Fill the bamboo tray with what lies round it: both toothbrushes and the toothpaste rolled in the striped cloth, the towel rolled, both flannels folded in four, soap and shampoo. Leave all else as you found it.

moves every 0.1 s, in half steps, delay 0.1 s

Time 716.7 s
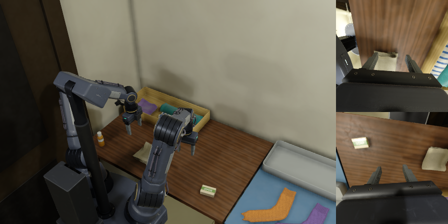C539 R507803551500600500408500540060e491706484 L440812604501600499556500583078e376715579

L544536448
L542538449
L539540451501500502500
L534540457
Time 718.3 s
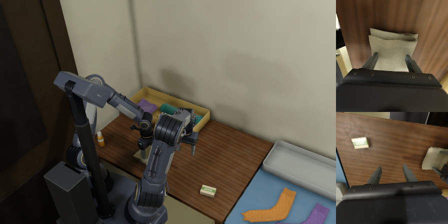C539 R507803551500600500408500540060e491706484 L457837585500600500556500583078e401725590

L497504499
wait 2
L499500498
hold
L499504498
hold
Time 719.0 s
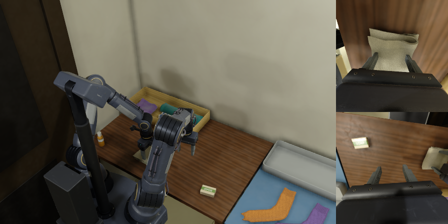C539 R507803551500600501408500540060e491706484 L457838585500600500556500583078e401725590

L499504498
L499504498
hold
L497504499500500500496
L497506499
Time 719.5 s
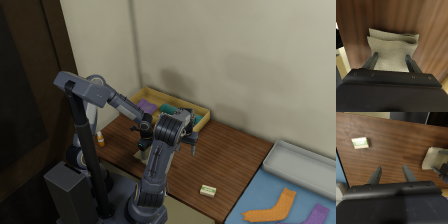C539 R507803551500600501408500540060e491706484 L457839585500600500556500583078e402725590

hold
hold
L499504498498500501497
hold
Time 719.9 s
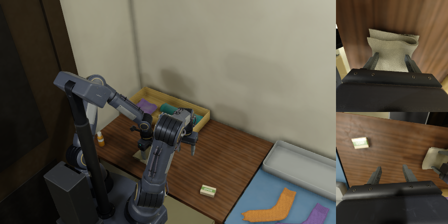C539 R507803551500600501408500540060e491706484 L457839585500600500556500583072e402726590

L499504498
L499506498
L499506498500500500496
hold
L496504498500500500497
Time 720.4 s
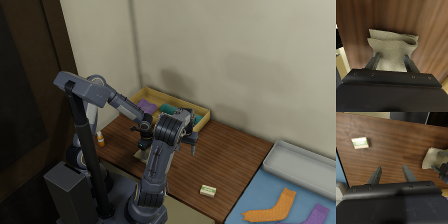C539 R507803551500600501408500540060e491706484 L457839585499600500556500583068e402726590

hold
L497506499
hold
L499506498500500500496
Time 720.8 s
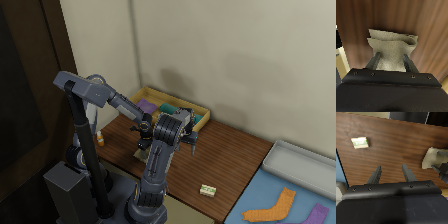C539 R507803551500600501408500540060e491706484 L457839585500600500556500583066e402726590

hold
L496506498500500500497
hold
hold
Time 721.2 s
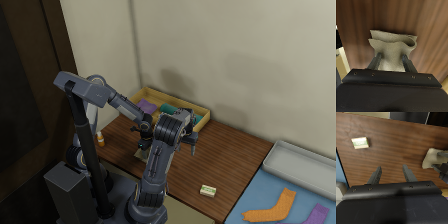C539 R507803551500600501408500540060e491706484 L457839585500600500556500583060e402726590

hold
L497504499498500501496
hold
L497506499500500500497
hold
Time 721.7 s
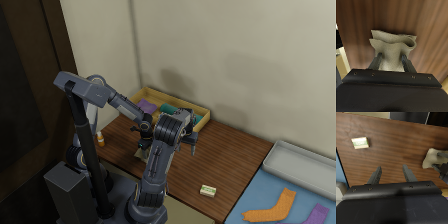C539 R507803551500600501408500540060e491706484 L457839585500600500556500583057e402726590

hold
hold
L497506499500500500496
hold
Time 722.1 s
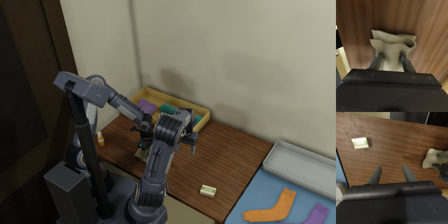C539 R507803551500600501408500540060e491706484 L457839585500600500556500583051e402726590

L497506499500500500496
hold
hold
hold
L498506497498500501496
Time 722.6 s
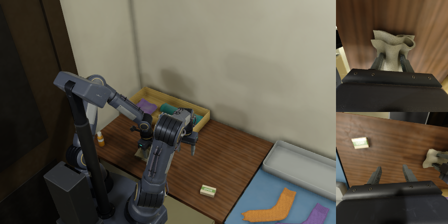C539 R507803551500600501408500540060e491706484 L457839585500600500556500583048e402726590

hold
L497506499500500500497
hold
hold
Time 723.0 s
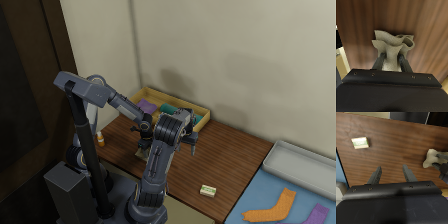C539 R507803551500600501408500540060e491706484 L457839585500600500556500583043e402726590

hold
L497504499500500500496
hold
L496506498501500502496
hold
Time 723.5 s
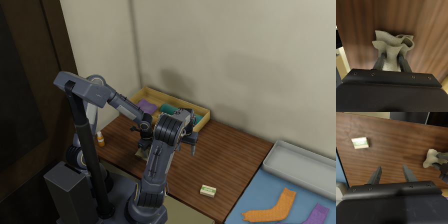C539 R507803551500600501408500540060e491706484 L457839585500600500556500583040e402726590

hold
hold
L497506499498500501496
hold
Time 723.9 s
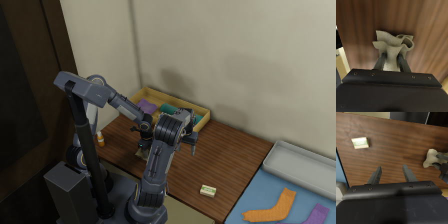C539 R507803551500600501408500540060e491706484 L457839585500600501556500583038e402726590

L499506498500500500496
hold
L496506498500500500497
hold
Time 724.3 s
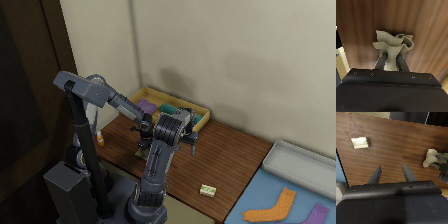C539 R507803551500600501408500540060e491706484 L457839585499600500556500583033e402726590

L497506499500500500496
hold
L497506499500500500496
hold
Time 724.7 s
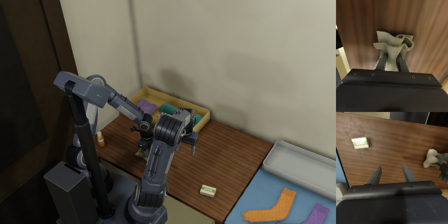C539 R507803551500600501408500540060e491706484 L457839585500600500556500583030e402726590

L497506499500500500496
hold
L497506499498500501496
hold
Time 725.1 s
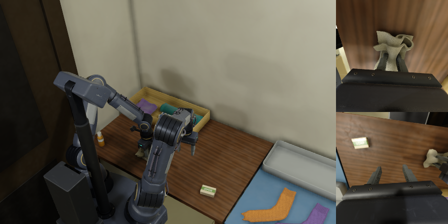C539 R507803551500600501408500540060e491706484 L457839585500600500556500583027e402726590

L497506499500500500500
hold
L496506498500500500496
hold
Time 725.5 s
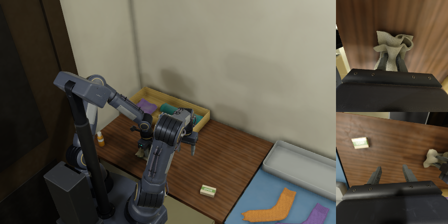C539 R507803551500600501408500540060e491706484 L457839585500600500556500583025e402726590

hold
L497502499
L497496499500500500496
L497488499
L497482499500502500500
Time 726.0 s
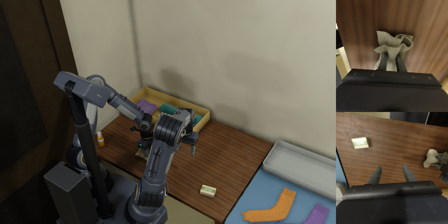C539 R507803551500600500408500540060e491706484 L457839585500600500556500583023e402726590

L499476498500502500496
L499472498
L498468501
L496466505500500500496
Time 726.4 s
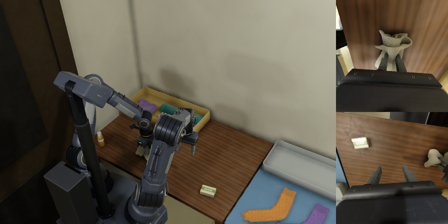C539 R507803551500600501408500540060e491706484 L457834585500600500557500582021e399724589

L495462511
L495458513500500500506
L493458515
L495460513500500500506
